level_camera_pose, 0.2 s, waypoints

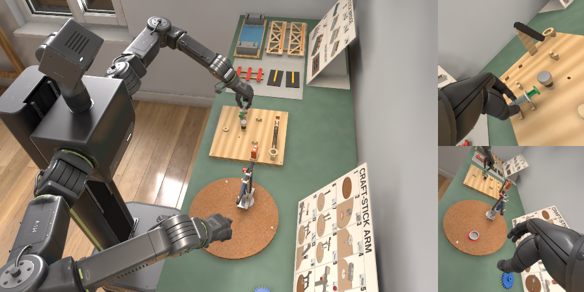R -52 817 376, 0 100 0, 71 0 70, 47, tips 13 10 104, 20 69 106, 5 69 105, -9 34 55, -18 33 50. L 57 957 999, 0 100 0, -98 0 20, 3, tips 13 -28 104, 15 -48 106, 6 -38 53, -9 -35 48, -18 -35 43. Base. Camera 1014, -4 77 64, 100 5 0
R487704344500600500571500570047t500500500i500500500m500500500r500500500l500500500 L514739500500600500402500520003t500500500i500500500m500500500r500500500l500500500 B500500500

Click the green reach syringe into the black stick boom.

R487704344500600500571500571047 L514719482500600500402500520001t503485495i501515494 B500499500
